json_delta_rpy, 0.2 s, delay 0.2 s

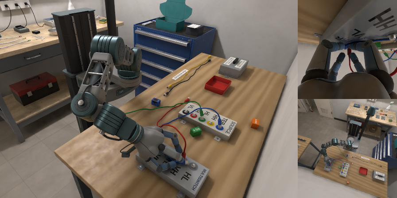R 647 -231 60, 59 49 -64, -10 83 54, 28, tips 0 -23 157, 23 0 157, 0 24 157, -23 0 158. Base. Camera 817 -604 583, -49 64 -58, 78 62 2

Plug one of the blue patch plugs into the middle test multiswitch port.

{"arm": {"position": {"x": -1.9, "y": -12.5, "z": -0.1}, "rotation": {"roll": 0.1, "pitch": -0.1, "yaw": -6.8}}}
